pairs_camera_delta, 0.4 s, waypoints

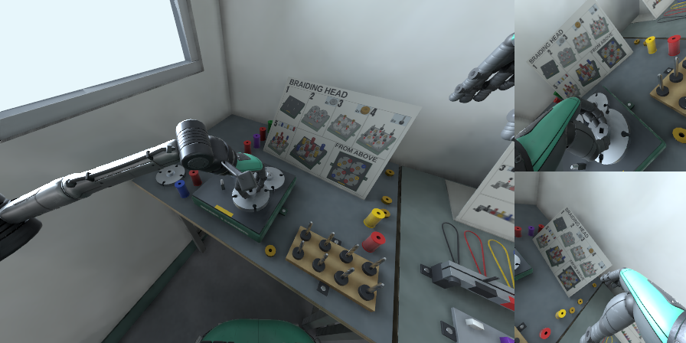R 325 -89 245, 1 71 70, 27 -68 68, 96, tips 15 -12 123, 21 106 124, 4 106 125, -13 107 122, -28 104 102. L -17 51 459, 0 72 70, -68 51 -52, 22, tips 15 -29 124, 24 -66 125, 6 -67 124, -10 -42 56, -22 -42 51. Base. Head 1 36. Camera 470, 0 -71 -71

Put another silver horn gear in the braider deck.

R: position x=+0 y=+0 z=+0 thumb thumb_x=+0 thumb_y=+0 thumb_z=+0 | L: position x=+0 y=+6 z=+5 grip=-15 thumb thumb_x=+2 thumb_y=-25 thumb_z=-9 index index_x=-3 index_y=+12 index_z=-4 middle middle_x=+0 middle_y=+13 middle_z=-5 ring ring_x=+0 ring_y=-1 ring_z=+0 little little_x=+1 little_y=+0 little_z=+1 | base forward=+0 left=+0 turn_left=+0.0 | head pan=+0.2 tilt=+0.0
